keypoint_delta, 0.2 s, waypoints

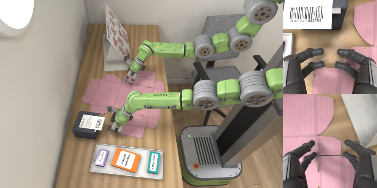R -29 951 885, -38 93 0, 19 7 98, 75, tips 18 -46 147, 18 46 147, -18 46 147, -18 -46 147. L -103 966 534, -46 89 -4, 11 11 99, 29, tips 18 23 130, 18 -21 130, -18 -21 130, -18 21 130. Base. Camera 976, 4 79 62, 100 -5 0

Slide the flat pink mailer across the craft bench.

R505503493498500496500500505i500500500m500500500r500500500 L506503501501499505500499496t500500500i500498501m500498501r500502501 B500500500
